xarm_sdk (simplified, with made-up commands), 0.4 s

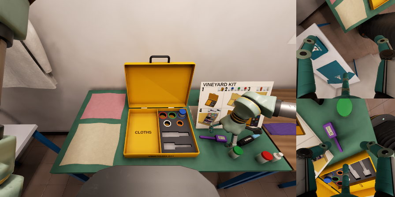R 396 -370 139, 1 -2 -100, -52 86 -2, 79, tips 0 -47 147, 41 24 146, -41 24 147. L 326 452 598, 0 0 -100, 0 -100 0, 142, tips 0 82 147, 71 -41 147, -71 -41 147. Base. Head 0 46. Camera 106 -2 707, 69 0 -72, 0 -100 0
right.set_servo_cartesian([396.0, -370.1, 139.5, -178.9, -0.1, -148.9])
right.set_gripper_position(470)
right.move_thumb(0.0, -47.3, 146.8)
right.move_index(41.0, 23.7, 146.3)
right.move_middle(-41.0, 23.7, 146.8)
left.set_servo_cartesian([326.0, 451.8, 597.9, -179.9, 0.1, 0.0])
left.set_gripper_position(850)
left.move_thumb(0.0, 82.0, 146.6)
left.move_index(71.1, -41.0, 146.5)
left.move_middle(-71.1, -41.0, 146.5)
base.move(0.0, 0.0, 0.0)
head.move(-0.1, 46.0)

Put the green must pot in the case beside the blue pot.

right.set_servo_cartesian([339.3, -452.9, 123.7, -179.8, -0.3, -149.4])
right.set_gripper_position(474)
right.move_thumb(0.0, -47.0, 146.7)
right.move_index(41.4, 24.0, 146.3)
right.move_middle(-41.4, 24.1, 146.7)
left.set_servo_cartesian([326.2, 451.5, 598.0, -180.0, 0.0, 0.0])
base.move(0.0, 0.1, 0.0)
head.move(0.0, 45.9)
